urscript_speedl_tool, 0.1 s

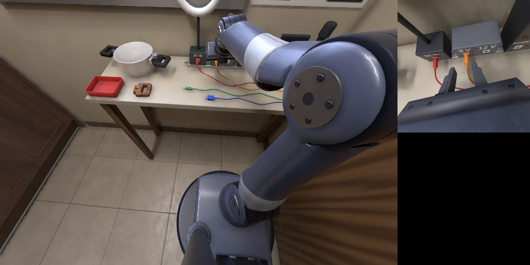R 78 350 569, -6 75 66, 100 0 9, 35. Base. Camera 1228, 0 86 51, 100 0 0

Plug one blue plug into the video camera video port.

speedl(in_tool([-0.029, -0.020, -0.042, 0.41, 0.00, -0.52]), a=5)
rq_move(173)
set_base([0.000, 0.000, 0.00])
